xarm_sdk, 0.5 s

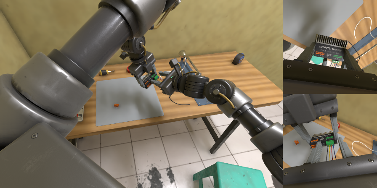R 590 278 166, 30 85 -43, 93 -16 32, 45. L 579 318 148, 29 -19 -94, 93 -17 32, 74. Camera 117 46 610, 57 39 -73, 56 -83 0
right.set_servo_cartesian([590.4, 277.7, 166.4, 143.7, -57.7, 111.8])
right.set_gripper_position(351)
left.set_servo_cartesian([579.5, 318.0, 148.5, 161.2, 7.6, 77.3])
left.set_gripper_position(574)

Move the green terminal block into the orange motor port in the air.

right.set_servo_cartesian([591.9, 280.2, 164.4, 143.4, -57.8, 111.8])
left.set_servo_cartesian([579.3, 317.4, 149.1, 161.2, 7.6, 77.2])
left.set_gripper_position(498)
